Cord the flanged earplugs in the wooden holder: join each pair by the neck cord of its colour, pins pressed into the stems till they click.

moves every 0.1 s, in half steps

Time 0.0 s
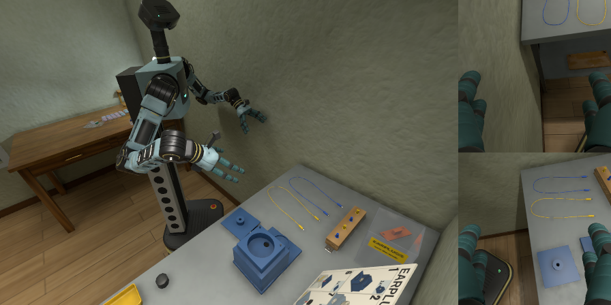C534 R490605393561566543552508415112t519434631i519566631m481566631r481434631e401605407 L526630513555564447422517439112t519566631i519434631m481434631r481566631e447612599

R497498503 L499498502
hold
hold
L497500503
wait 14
Rt500501500i500499500m500499500r500501500 Lt500499500i500501500m500501500r500499500
Rt500512500i500488500m500488500r500512500 Lt500488500i500512500m500512500r500488500
hold
Rt500511500i500489500m500489500r500511500 Lt500489500i500511500m500511500r500489500
Rt500510499i500490499m500490499r500510499 Lt500489500i500511500m500511500r500489500
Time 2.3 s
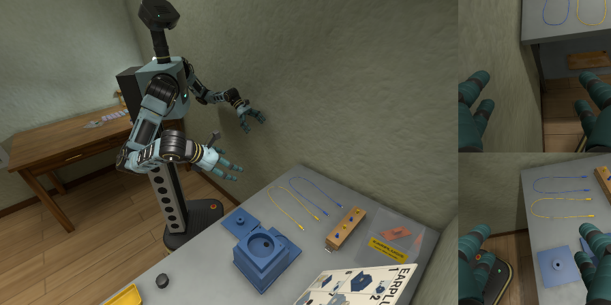C534 R490605393561566543552508415093t519446631i519555632m481555632r481445632e401605407 L526630513555564447422517439093t519554631i519445631m481445631r481555631e447612599

Rt500511498i500490499m500490499r500510499 Lt500489498i500511500m500511500r500489500
Rt500511494i500489496m500489496r500511496 Lt500489494i500511496m500511496r500489496
Rt500514486i500488489m500488489r500512489 Lt500487486i500511490m500511490r500489490
Rt500516483i500483482m500483482r500517482 Lt500484483i500514484m500514484r500486484
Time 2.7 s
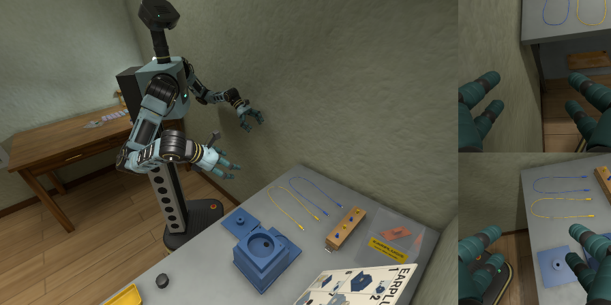C534 R490605393561566543552508415066t519460626i519542628m481542628r481458628e401605407 L526630513555564447422517439067t519540626i519457629m481457629r481543629e447612599

Rt500513486i500485484m500485484r500515484 Lt500487486i500515484m500515484r500485484
Rt500509490i500489487m500489487r500511487 Lt500490490i500512487m500512487r500488487
Rt500508495i500491492m500491492r500509492 Lt500492495i500509491m500509491r500491491
Rt500509497i500492495m500492495r500508495 Lt500492497i500508494m500508494r500492494
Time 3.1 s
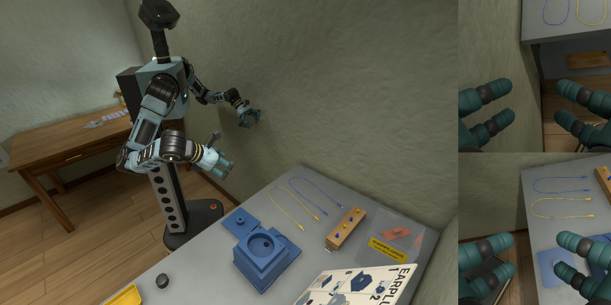C534 R490605393561566543552508415036t519475610i519527612m481527612r481473612e401605407 L526630513555564447422517439037t519525610i519472612m481472612r481528612e447612599

Rt500509499i500491498m500491498r500509498 Lt500497499i500508497m500508497r500492497
Ri500492499m500492499r500508499 Lt500496499i500503498m500503498r500497498
Li500504499m500504499r500496499
Rt500502498i500497498m500497498r500503498 Lt500496498i500504498m500504498r500496498
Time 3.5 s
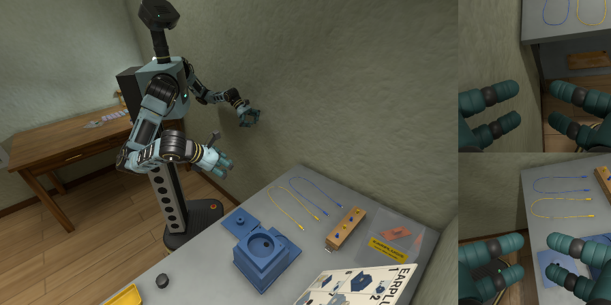C534 R490605393561566543552508415018t519483609i519518609m481518609r481482609e401605407 L526630513555564447422517439025t519520609i519478609m481478609r481522609e447612599

Rt500505497i500493496m500493496r500507496 Lt500499500i500501500m500501500r500499500
Rt500501500i500499500m500499500r500501500 Lt500497499i500505498m500505498r500495498
Rt500499501 Lt500501501i500500501m500500501r500500501
hold
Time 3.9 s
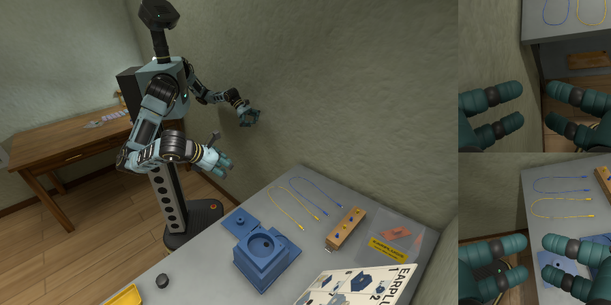C534 R490605393561566543552508415014t519485608i519515608m481515608r481485608e401605407 L526630513555564447422517439020t519518609i519482608m481482608r481518608e447612599

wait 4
R496498502 L496498502
hold
hold
L497498503
R497498503
hold
hold
B500499500
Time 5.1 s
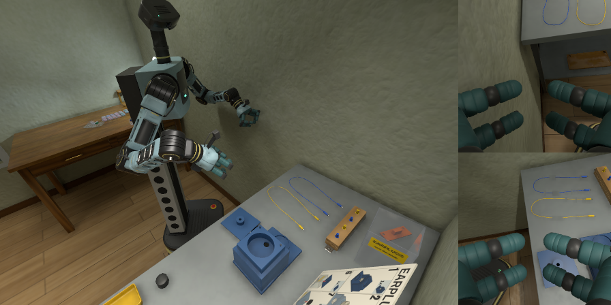C534 R490605393561566543552508415016t519484609i519516609m481516609r481484609e401605407 L526630513555564447422517439022t519519609i519481609m481481609r481519609e447612600

B501493503
B504482507
B507470511
B509460514
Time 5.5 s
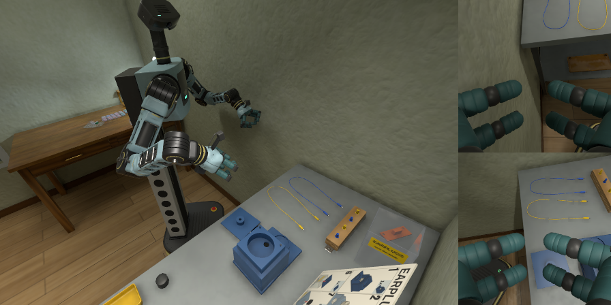C534 R495605387560566545554508416016t519484609i519516609m481516609r481484609e405605400 L527629508557564448424517437022t519519609i519481609m481481609r481519609e447612593

B510452516
B511447518
B512446520
B512447520
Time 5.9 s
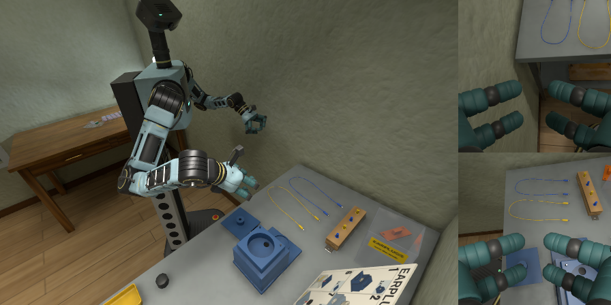C534 R508605367557566548559508419016t519484609i519516609m481516609r481484609e417605377 L533629490560564452428517433022t519519609i519481609m481481609r481519609e448612573

B511450518
B510455516
B508464513
B505475509
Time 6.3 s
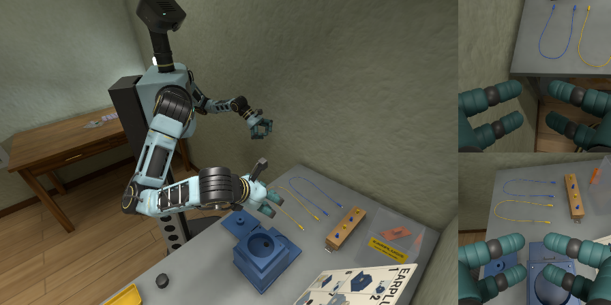C534 R519606354555566551562509422016t519484609i519516609m481516609r481484609e428605358 L539630477562564454431517430022t519519609i519481609m481481609r481519609e450612555

B503486505
hold
hold
hold
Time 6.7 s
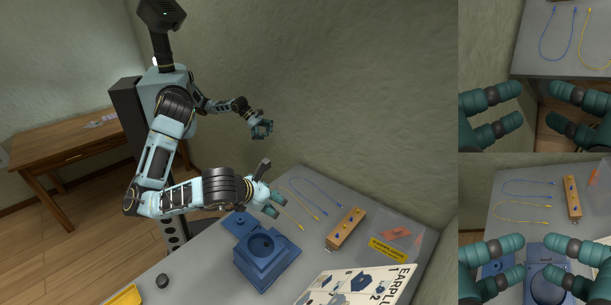C534 R520605354555566551563508422016t519484609i519516609m481516609r481484609e430605355 L539630477562564454431517430022t519519609i519481609m481481609r481519609e450612552

hold
hold
hold
hold
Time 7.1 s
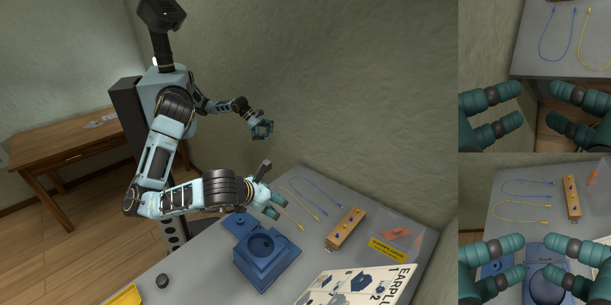C534 R520605353555566551563508422016t519484609i519516609m481516609r481484609e430605355 L540630476562564455431517430022t519519609i519481609m481481609r481519609e451612552

hold
hold
R502500501
R510504503
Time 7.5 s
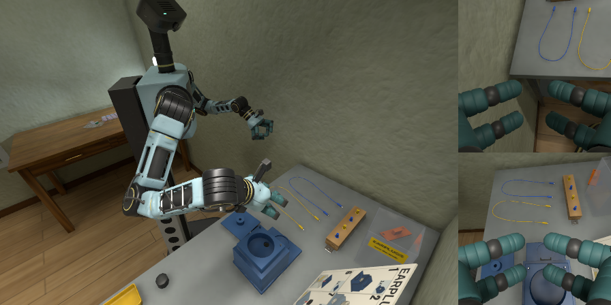C534 R521605353555566551563508422016t519484609i519516609m481516609r481484609e430605355 L540630477562564455431517430022t519519609i519481609m481481609r481519609e451612552

R523510506498502499500
R538518510497502497500
R551524516495502496500e530510498
R568530521491504495500e538514497
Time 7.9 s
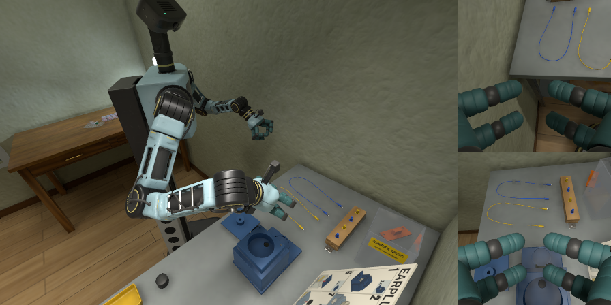C534 R527609354556567550562507422016t519484609i519516609m481516609r481484609e433606354 L540629477562564455431517430022t519519609i519481609m481481609r481519609e451612552

R583536528488504493500e545514498
R596542534483504492500e554514497
R608544541480502489500e559512496
R618546551476500486500e567510497
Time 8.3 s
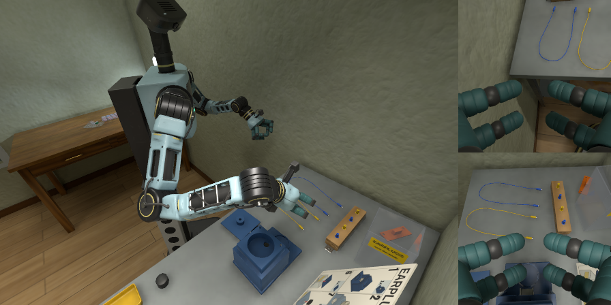C534 R543616360559568543561498421016t519484609i519516609m481516609r481484609e441608354 L540629477562564455431517430022t519519609i519481609m481481609r481519609e451612552

R623544561468498482500e571508498
R627542572462496477500e575504499
R628538580456492472500e578500499
R626532589451488465500e579494497
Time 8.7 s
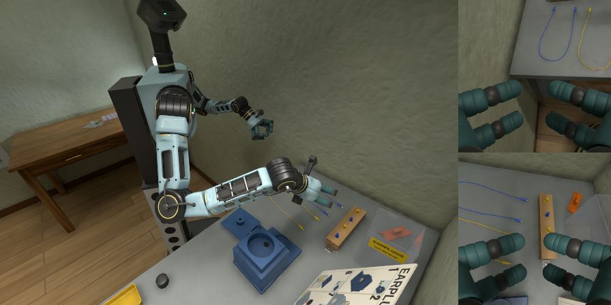C534 R565623371565569531562475426016t519484609i519516609m481516609r481484609e454608353 L540630477562564455431517430022t519519609i519481609m481481609r481519609e450612552

R621522598443482459500e581490498
R614514607438474453500e581484496
R602508616433466446500e579476494
R587504622425454440500e576470495
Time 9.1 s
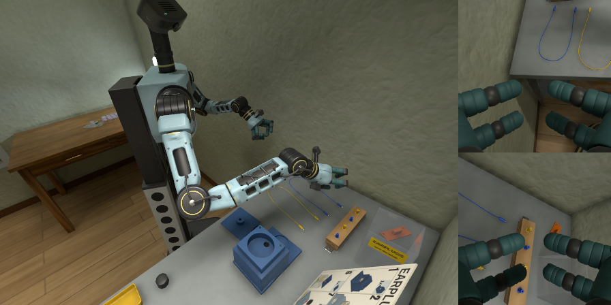C534 R584626387578560519560438450016t519484609i519516609m481516609r481484609e467606352 L540630477562564455431517430022t519519609i519481609m481481609r481519609e450612552

R574506624401434428500e571470498
R563510623359408414500e566474504
R547518620319388403500e561480511
R526528624291376396500e554484516
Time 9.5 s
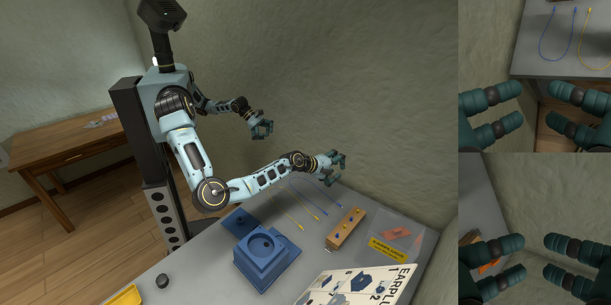C534 R595628406590536524525411538016t519484609i519516609m481516609r481484609e479602353 L540630477562564455431517430022t519519609i519481609m481481609r481519609e450612552

R500546631282372391500
R474564638277366384500
R454572646288358378500
R452558646317354383500
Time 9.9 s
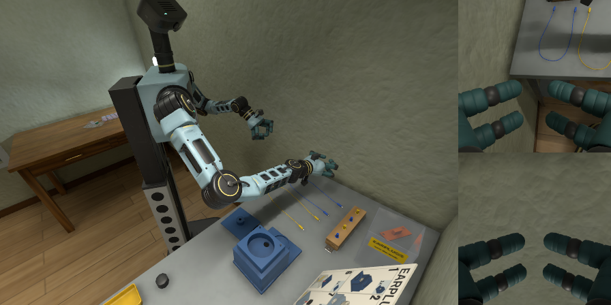C534 R592636429580525555441513580016t519484609i519516609m481516609r481484609e486600357 L540630477562564455431517430022t519519609i519481609m481481609r481519609e450612552

R463530632356356407500e583464544
R477508602386368444500e592452551
R486508556397388478500e590444554
R481530505395414506500e581444552
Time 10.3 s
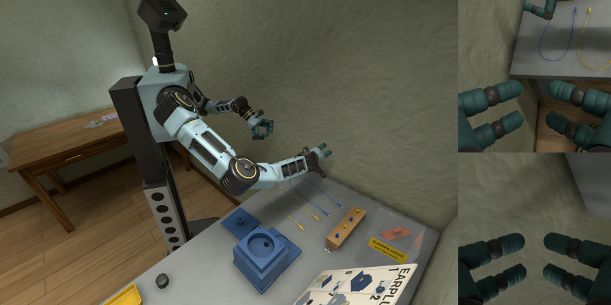C534 R587640446541548577424565500016t519484609i519516609m481516609r481484609e499594364 L540630477562564455431517430022t519519609i519481609m481481609r481519609e450612552

R469558459390440522500e563450546
R455580422386464529500e547462538
R450584396386484529500e533474532
R455572381389498523500e524484527
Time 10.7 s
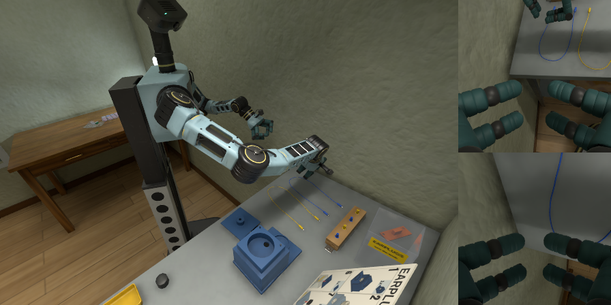C534 R580653434517589542422538451016t519484609i519516609m481516609r481484609e507588369 L540630477562564455431517430022t519519609i519481609m481481609r481519609e450612552

R467552376395508513500e518490525
R481528377404514505500e515492523
R491506387413518497500e514494521
R498488401424520490500e512494520
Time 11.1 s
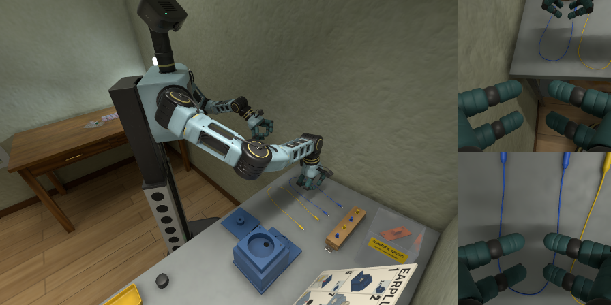C534 R577659413516598491417509445016t519484609i519516609m481516609r481484609e509586372 L540630477562564455431517430022t519519609i519481609m481481609r481519609e450612552

R503478417434520486500e509496518
R506474433446516484500
R505474450459514485500
R504478467470510489500
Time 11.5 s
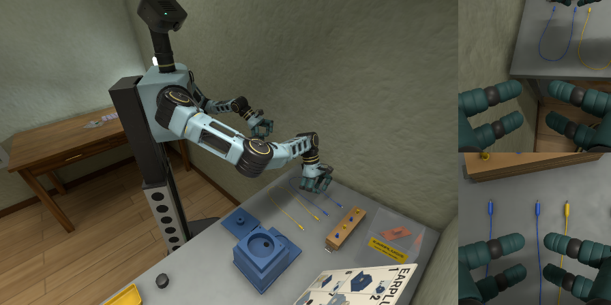C534 R578655402522590463413501451016t519484609i519516609m481516609r481484609e510586373 L540630477562564454431517430022t519519609i519481609m481481609r481519609e450612552

R501486480482506493500
hold
hold
hold
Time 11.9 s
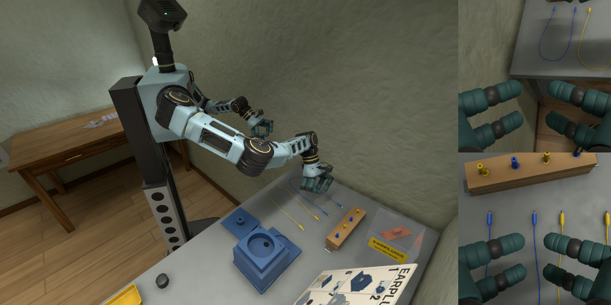C534 R578654400523588457412500453016t519484609i519516609m481516609r481484609e511585374 L540630477562564454431517430022t519519609i519481609m481481609r481519609e450612552

hold
hold
R506508487
R515520469
R527536445
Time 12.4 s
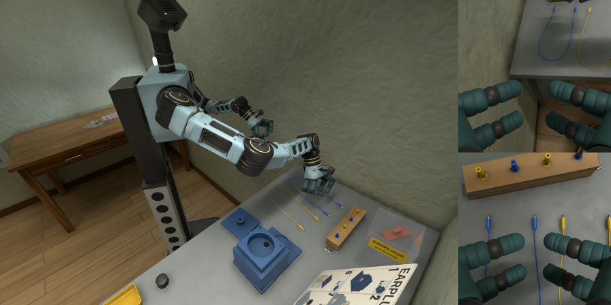C534 R580656397522588457412499453016t519484609i519516609m481516609r481484609e511585374 L540630477562564454431517430022t519519609i519481609m481481609r481519609e450612552

R535550428498500499500
R535556428
R529556439500500497500
R519550461
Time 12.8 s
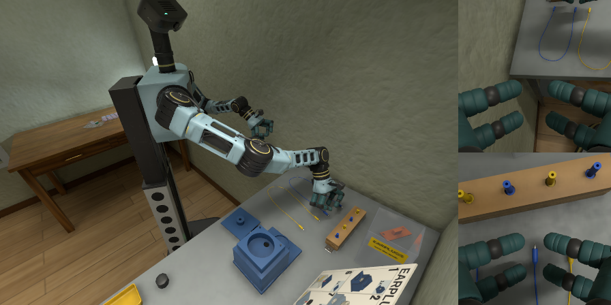C534 R586665386522588457412499453016t519484609i519516609m481516609r481484609e510587376 L540630477562564455431517430022t519519609i519481609m481481609r481519609e450612552

R508542478
R502528491
hold
hold
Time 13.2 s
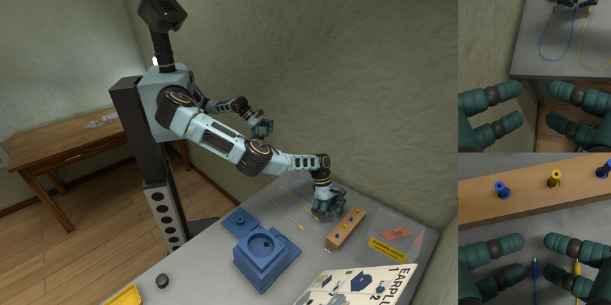C534 R587669385523587457412500453016t519484609i519516609m481516609r481484609e510589379 L540630477562564454431517430022t519519609i519481609m481481609r481519609e450612552

hold
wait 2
R497502500
R497508500
R497512500
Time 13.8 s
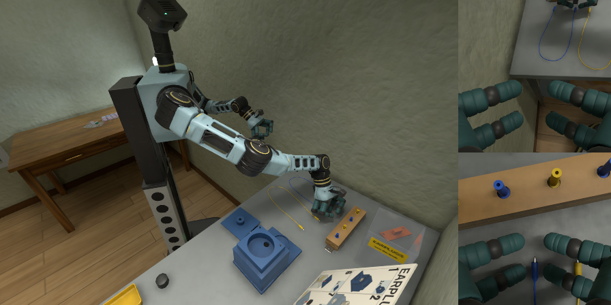C534 R587670385523587457412500453016t519484609i519516609m481516609r481484609e510590379 L540630477562564454431517430022t519519609i519481609m481481609r481519609e450612552

R497514500
R497512500
R497512500
R497498500
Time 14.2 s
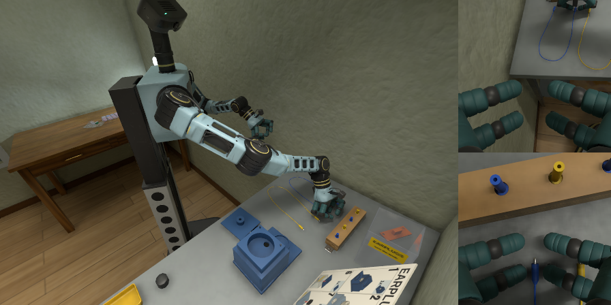C534 R587672385523587457412500453016t519484609i519516609m481516608r481484608e510590381 L539629477562564454431517430022t519519609i519481609m481481609r481519609e450612552

hold
hold
Rm500501501r500499501
hold
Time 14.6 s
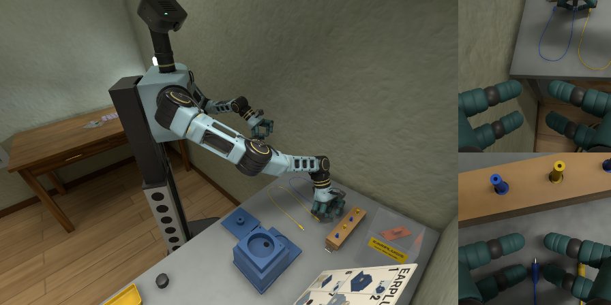C534 R587672385523587457412500453016t519484609i519516609m481516609r481484609e510590380 L540630477562564454431517430022t519519609i519481609m481481609r481519609e450612552

Rm500501501r500499501
Rt500505500i500495500m500496501r500504501
hold
Rm500495500r500505500
Rt500505500i500495500m500495500r500505500
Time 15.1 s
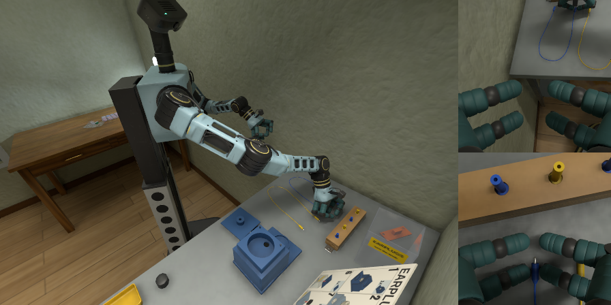C534 R587672385523587457412500453007t519488609i519512609m481512609r481488609e510590380 L540630477562564454431517430022t519519609i519481609m481481609r481519609e450612552

Rt500505500i500495500m500495500r500505500
Ri500495500m500495500r500505500
Rt500505500i500495500m500495500r500505500
Rt500500499i500499499m500499499r500501499
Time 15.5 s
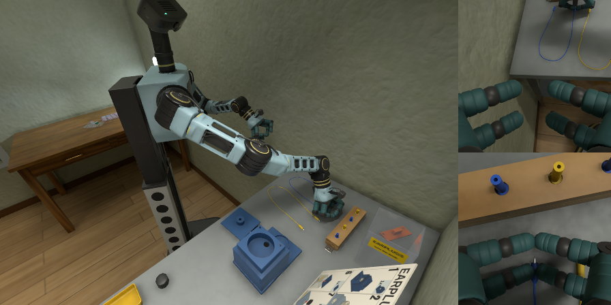C534 R587671385523587457412500453000t519494609i519507609m481508610r481492610e510590380 L540629477562564454431517430022t519519609i519481609m481481609r481519609e450612552

Rt500501499i500498498m500497497r500503497
R498498499t500500499i500499498m500498498r500502498
Rt500501499i500498498m500497497r500503497
R497494500t500500499i500500499m500499499r500502499
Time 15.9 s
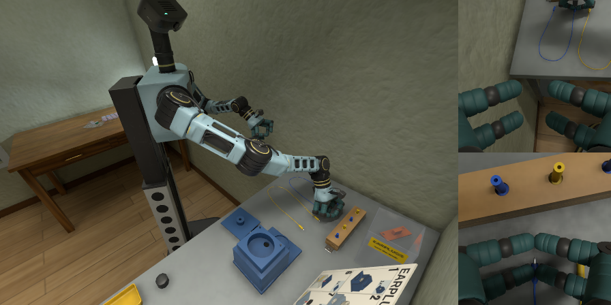C534 R587671385523587457412500453000t519493608i519507608m481508609r481492609e510590380 L540630477562564454431517430022t519519609i519481609m481481609r481519609e450612552

R497494500
R497494500m500499499r500501499
Rt500502500i500498499m500497499r500502499
R497494500t500502499i500496498m500496498r500503498
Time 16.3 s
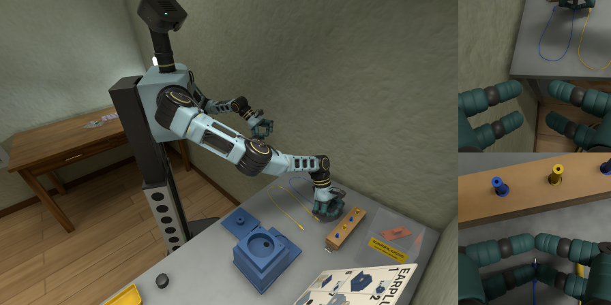C534 R587671385523587457412500453000t519493608i519507608m481508608r481493608e510590380 L540630477562564454431517430022t519519609i519481609m481481609r481519609e450612552

Rt500502499r500504498
R497494500t500501500i500499500m500499499r500501499
hold
R497494500
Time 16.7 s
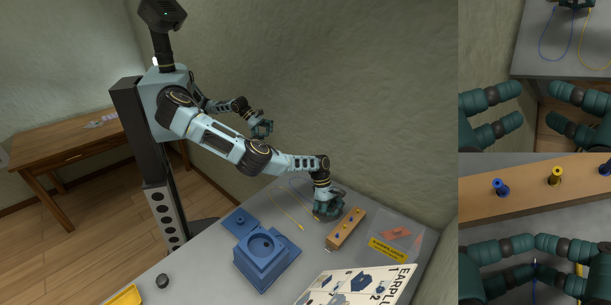C534 R587670385523587457412500453000t519493608i519507608m481507608r481493608e510590379 L540630477562564454431517430022t519519609i519481609m481481609r481519609e450612552

R497494500
R497492500i500498499m500498499r500502499
R499490502
R499490502
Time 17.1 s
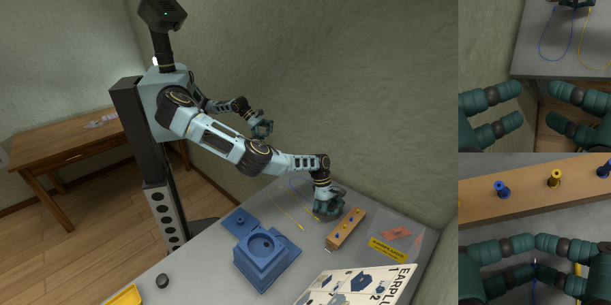C534 R587669385523587457412500453000t519494609i519507608m481507608r481493608e510589379 L540630477562564454431517430022t519519609i519481609m481481609r481519609e450612552

hold
R497496500
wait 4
R497498497
hold
hold
hold
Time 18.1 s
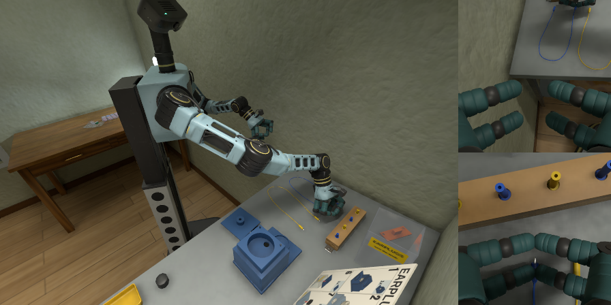C534 R587669384523587457412500453000t519494609i519507608m481507608r481493608e510589378 L540630477562564454431517430022t519519609i519481609m481481609r481519609e450612552

R497488500
R497474500
R496456502 L495500496503504500500
R495440506 L493500492507508498500
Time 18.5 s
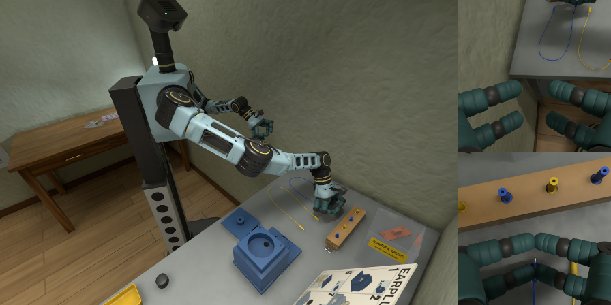C534 R587666384523587457412500453000t519494609i519507608m481507608r481493608e510588376 L540630477562564454431517430022t519519609i519481609m481481609r481519609e450612552

R491424511 L492500488511516496500
R489408520498496499500 L490500484514522496500
R486392527494486498500 L486502479519530495500
R484378536491474495500 L486502476522534495500
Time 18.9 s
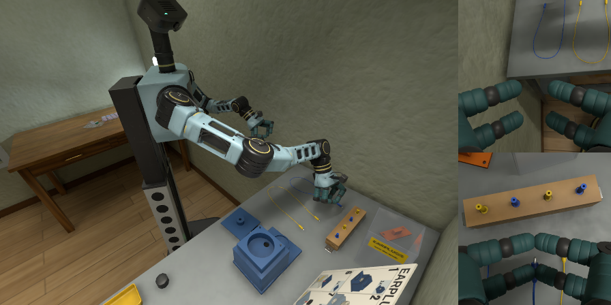C534 R585652387525587457413501451000t519494609i519507608m481507608r481493608e510583370 L538630474558566453424524439022t519519609i519481609m481481609r481519609e453611553

R483370543488464493500 L484504475525538494500
R482368547486460492500 L483504476526540493500
R481368549485458490500 L483502476526540493500
R479368552486458489500 L484502479526540493500
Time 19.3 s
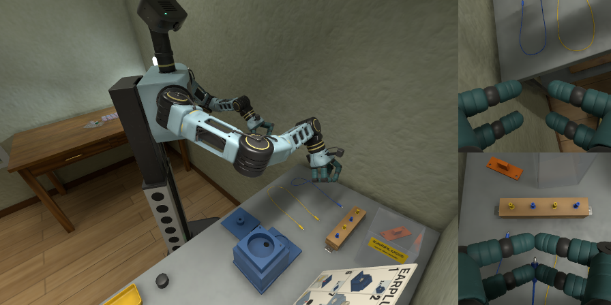C534 R583632394538582458425501433000t519494609i519507608m481507608r481493608e509576363 L536631470551571451414534461022t519519609i519481609m481481609r481519609e458608553

R479370555488458490500 L484502479526540493500
R476370558489458488500 L485504480526542493500
R477372561489458488500 L484504482528542494500
R477372564490458487500 L485504483528540494500
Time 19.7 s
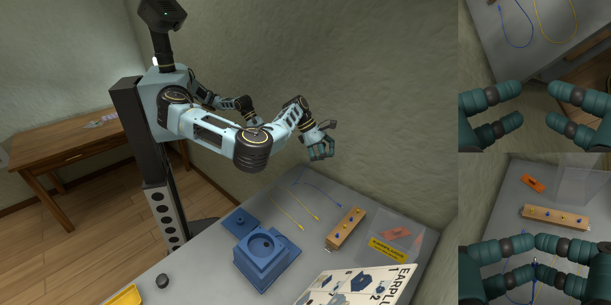C534 R580611403553577464443501418000t519494609i519507608m481507608r481493608e508569359 L534632466542577452410541487022t519519609i519481609m481481609r481519609e464605552

R476374565491458485500 L484504485525540494500
R476376568491458485500 L484504485525540494500
R474376567493458484500 L484504485526540493500
R474376567494458485500 L486502486526540493500
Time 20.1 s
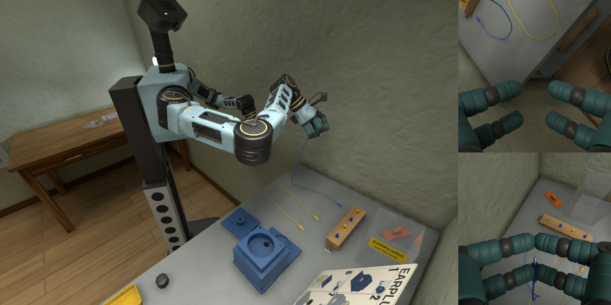C534 R577591414566570474464500407000t519494609i519507608m481507608r481493609e509563359 L531633464535582455411545513022t519519609i519481609m481481609r481519609e470603551

R473376568494458485500 L486504486528540494500
R473376568497458485500 L486504489528540494500
R472378567497458485500 L484504487528540494500
R472378567498458483500 L486504489526542493500
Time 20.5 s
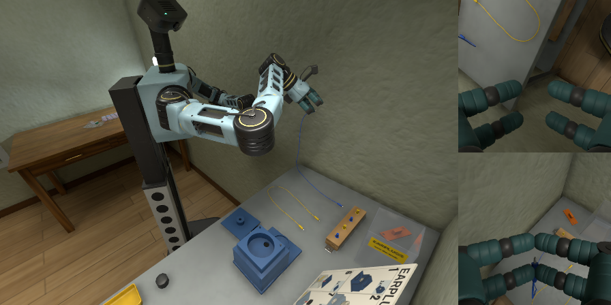C534 R573571425576564489486500401000t519494609i519507608m481507608r481493609e510557360 L529634462528588461419544539022t519519609i519481609m481481609r481519609e475600548

R472378567498458483500 L486504489526540493500
R472378567501458483500 L486504489526540493500
R470378566501458483500 L488502490526540493500
R470378566504458483500 L488502490526540493500
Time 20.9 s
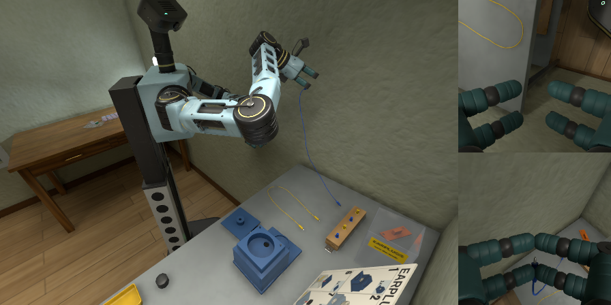C534 R569552436582557508509500400000t519494609i519507608m481507608r481493609e512551363 L527634460524592468432539562022t519519609i519481609m481481609r481519609e480597545

R469378565504456483500 L488504490528540494500e534474476
R469380565505458484500 L488502490528540494500
R471388559505460484500 L488502490526540493500
R473398553506464487500 L488502490526540493500
